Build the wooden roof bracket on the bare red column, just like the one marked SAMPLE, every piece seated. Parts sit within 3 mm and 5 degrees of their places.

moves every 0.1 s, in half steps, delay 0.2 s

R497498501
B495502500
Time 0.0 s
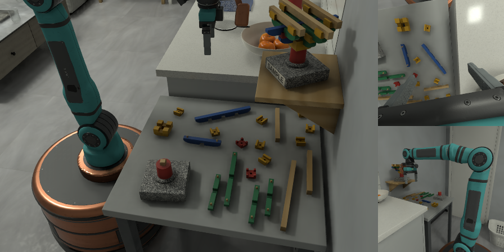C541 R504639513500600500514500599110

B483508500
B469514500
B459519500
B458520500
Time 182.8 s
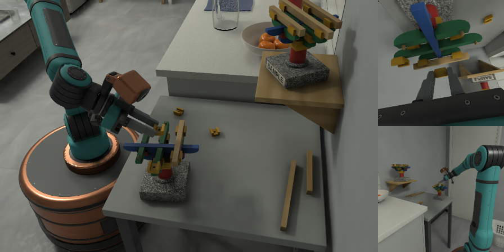C541 R463651422582556491510501599027

R465526474
R483520489
hold
hold
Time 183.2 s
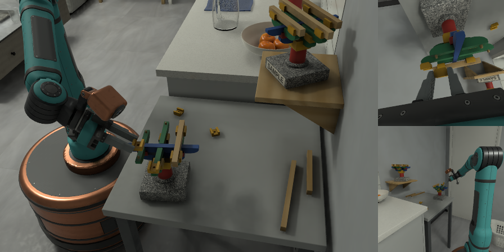C541 R451655413582556491511500599027

hold
hold
R499508502
R499518502
R499524502
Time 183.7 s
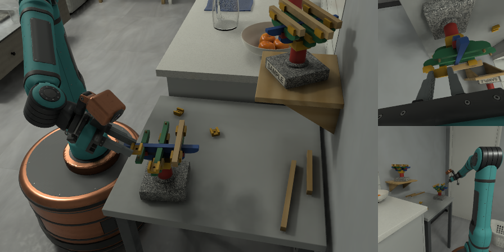C541 R451656413582556491511500599027

R497522501
R497516503
R497512503
hold
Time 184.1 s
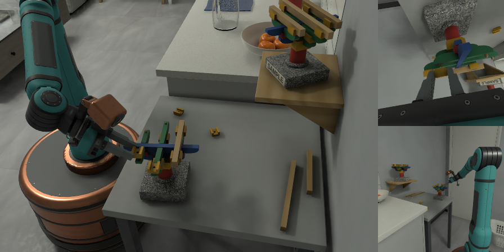C541 R451660413582556491511500599027

R499504502
hold
hold
hold
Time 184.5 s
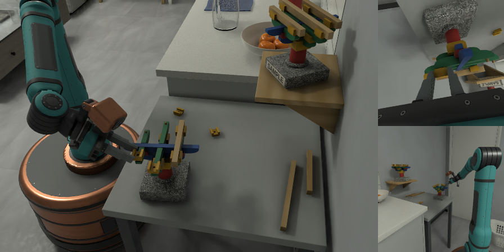C541 R451662413582556491511500599027

hold
R499496502500500500510
hold
hold
hold
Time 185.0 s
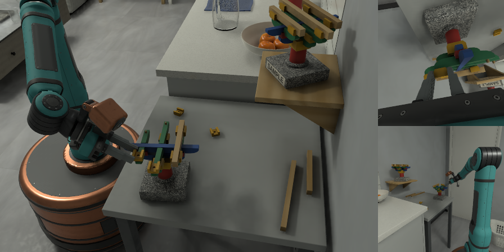C541 R451662413582556491511500599037

R497488503
R497474501
R499460508499502502500
R503456519500502504500
R509462545502506512500
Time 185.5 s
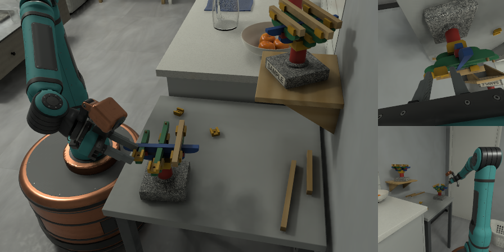C541 R451661413582556491511500599037

R516474576503510519500
R520486606504512526500
R524498628504516532500
R525510636505516535504
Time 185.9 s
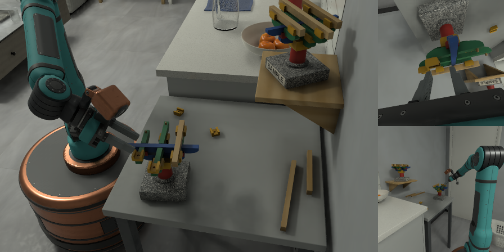C541 R452655418579561489514500599037

R527518637507518535500
R527530637509518536500
R527538635510518537500
R527550635510518537500
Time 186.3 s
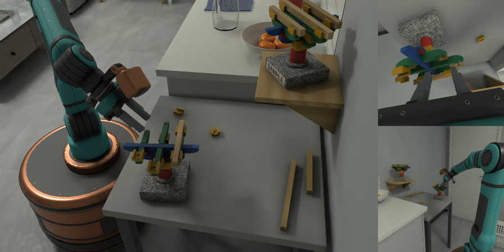C541 R457656439565575485522500597041

R527556631513518536500
R528562629513518536500
R526564628515518537500
R528568629515520537500
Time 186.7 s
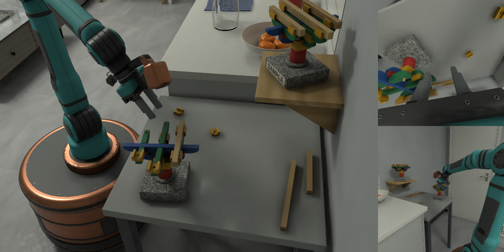C541 R462664460546587484533500595041

R528570629518520536500
R529572627518520536500
R528572625520518535500
R526572618519518532500
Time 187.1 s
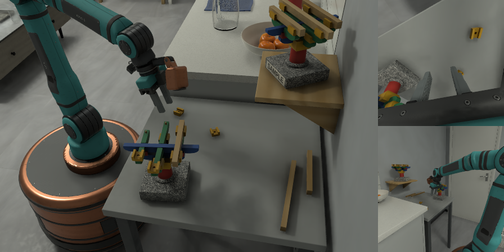C541 R467675481526596487543500590041

R523570605518516529500
R517564583514512523500
R511554557511508515500
R506538531
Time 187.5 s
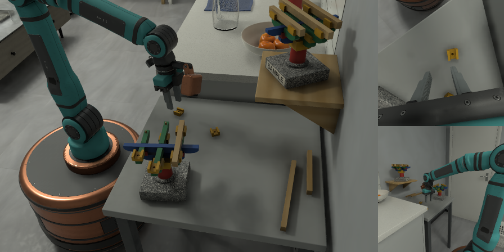C541 R472688502505600496553501585041

R500522515
hold
R499502502502500501500
R500498500
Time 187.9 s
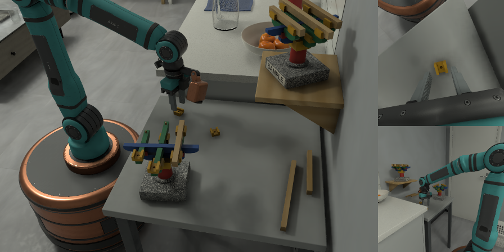C541 R473695507500600499555501584041

R500498500
R497500501
R497512501
R498526499
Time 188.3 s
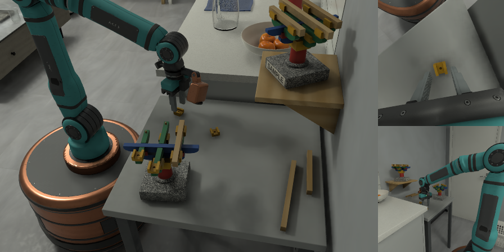C541 R474695507500600500555500584041

R498534499
R500534500
R497526501
R499518502
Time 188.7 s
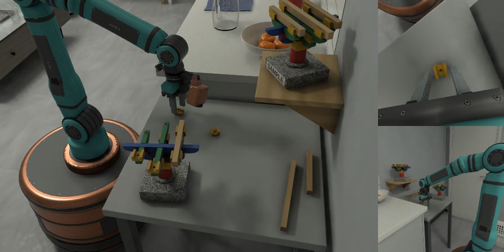C541 R473699507500600500555500584041

hold
hold
R498500499
R498498499500500500460
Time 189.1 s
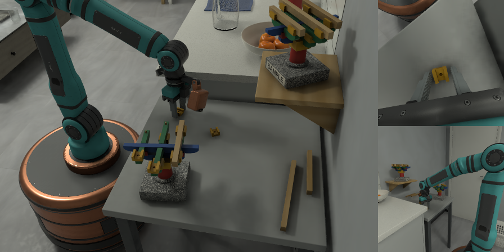C541 R474702507500600500555500584041

hold
hold
hold
R497492501
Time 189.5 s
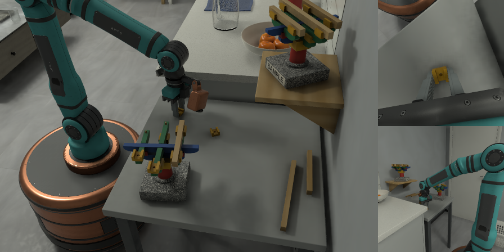C541 R474702507500600500555500584027

R497482501
R497468501
R499454502
R499456502
hold
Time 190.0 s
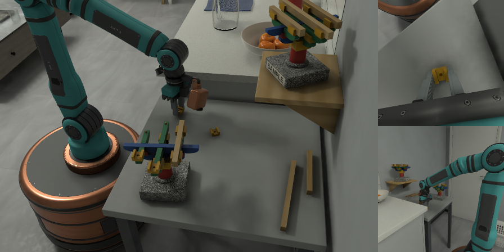C541 R473700507500600500555500584027

hold
R498494499
hold
hold
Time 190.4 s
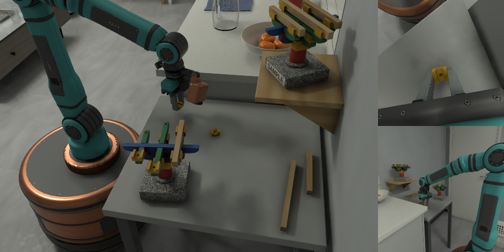C541 R473695507500600500555500584027

hold
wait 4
R496484490500506500500
R490468476500512500500
R483450452500524500500
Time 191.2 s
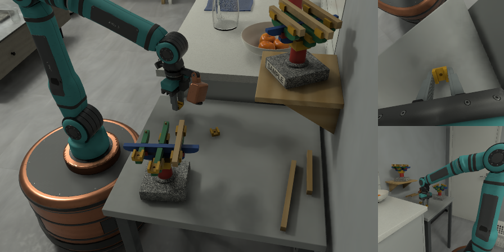C541 R473695507500600500555500584027

R475440431500534500500
R470434411498542499500
R467434404498546499500
R467436399497548501500
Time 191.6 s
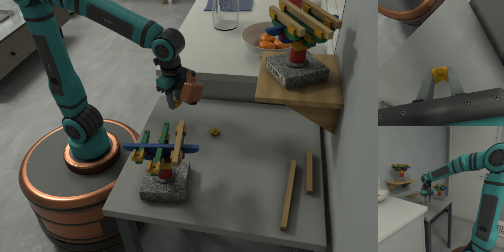C541 R471688499500600501566500575027

R466438396499550502500
R467438393499550502500
R468436391499550502500
R470438387497550501500
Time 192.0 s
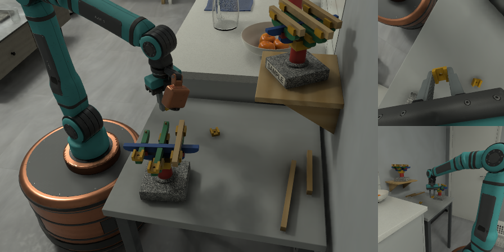C541 R466677483500600500584500555027

R472440386499550502500
R473440384499550502500
R473440384500550500500
R475442385500550500500
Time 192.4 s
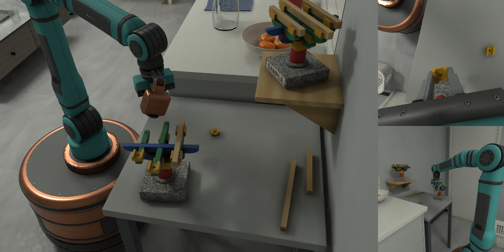C541 R461668465500600501596500529027

R477446390499548502500
R482458403499542502500
R485470422499534502500
R490490448499522502500
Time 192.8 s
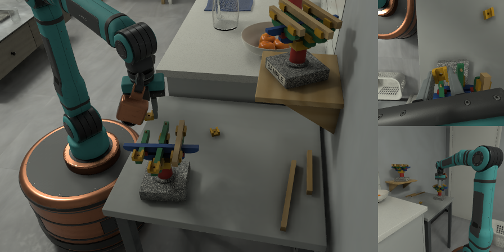C541 R457659446500600501600500502027

R493506471498512499500
R497510488498506499500
hold
hold
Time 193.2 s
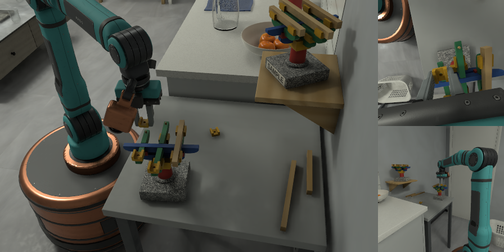C541 R455657437500600501599500489027

hold
R499498502
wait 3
R498498504
hold
hold
R498508504
R498520504
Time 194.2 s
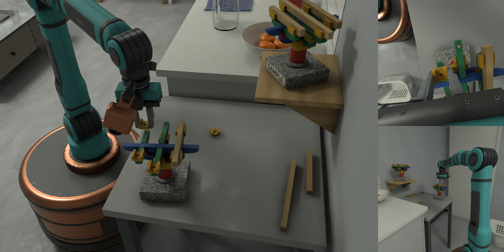C541 R455658437500600501599500488027

R498524504
R498522504
R498514504
R498510504
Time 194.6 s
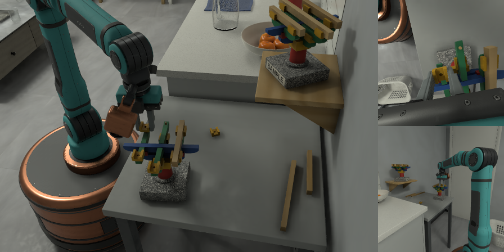C541 R455661437500600501599500488027

R497506501
R497504501
R497502501
hold
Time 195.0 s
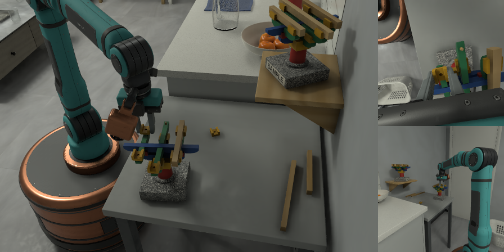C541 R455663437500600500599500489027

hold
hold
R498498504500500500510
hold
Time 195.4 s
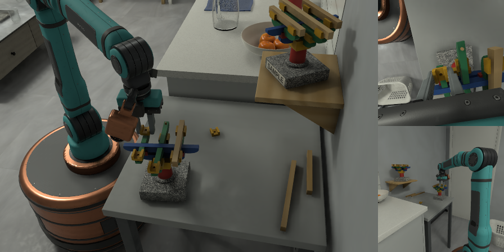C541 R455664437500600501599500488027

hold
hold
R499488502
R498474499
R503462503
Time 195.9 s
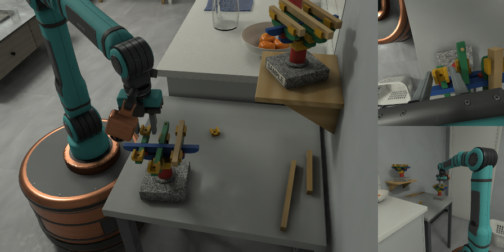C541 R455664438500600501599500488037

R509456510500498500500
R526462526500496500500
R550476545499490502500
R573494563499486502500
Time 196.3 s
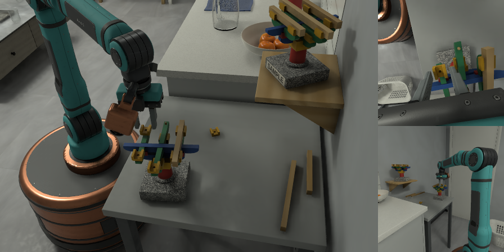C541 R456659438500600501599500489037

R589512577499484502500
R596528582499482502500
R598542581500482500500
R597552578498480499505
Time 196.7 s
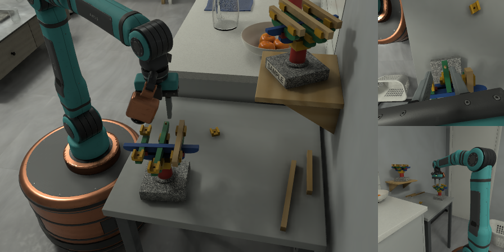C541 R470659449498600500600502498037

R598558576498480499500
R596564575500480500500
R595570573500480500500
R589578572501482498500
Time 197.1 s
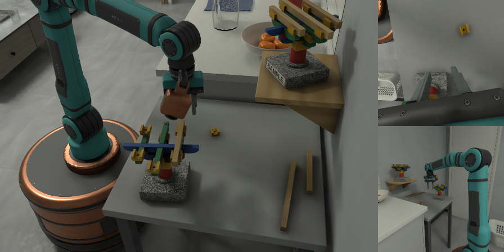C541 R484667460498600499600502507042

R581588569502484496500
R567592563502486496500
R548592551502488496500
R530582537502492496500
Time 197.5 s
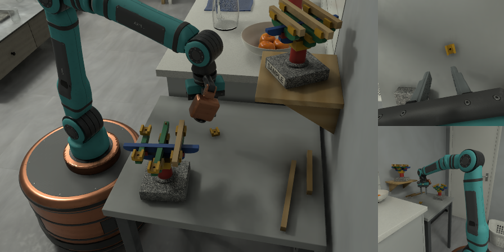C541 R499680471498600499598502517042

R516564524
R507544514502498496500
hold
hold
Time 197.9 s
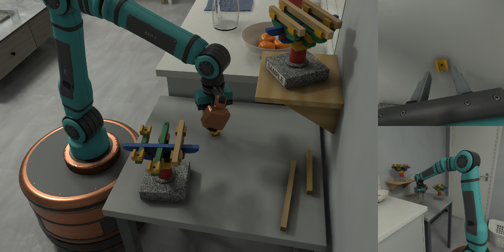C541 R504693476499600499598501522042

hold
hold
R497512501
R497526501
R497536501
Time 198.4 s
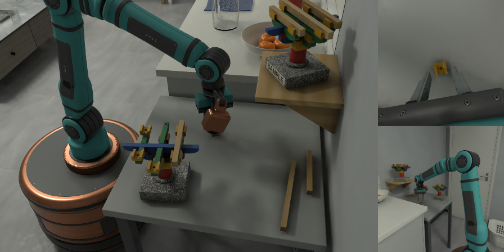C541 R505695477500600500598500522042

R499534502
R499526502
R499516502
R497508501
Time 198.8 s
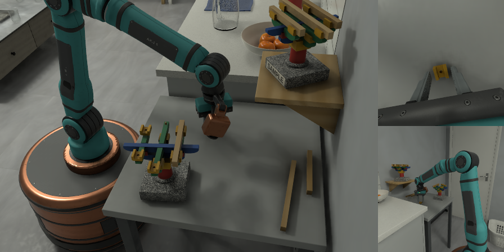C541 R505700477500600500598500522042

hold
hold
R499498502500500500460
R499498502500500500460
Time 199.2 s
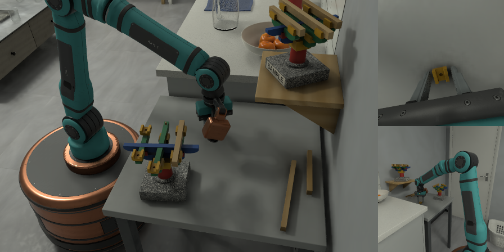C541 R505703477500600500598500522042

R499498502500500500470
hold
R499496502
R499486502
R499472502
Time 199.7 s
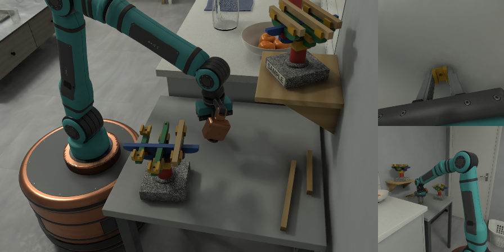C541 R505703477500600500598500522027

R499458502
R497452503
R497462501
hold
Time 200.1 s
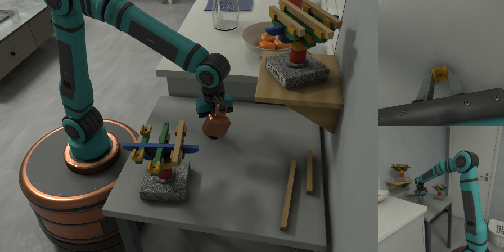C541 R505699477500600500598500522027

R499490502
R499496502
hold
hold
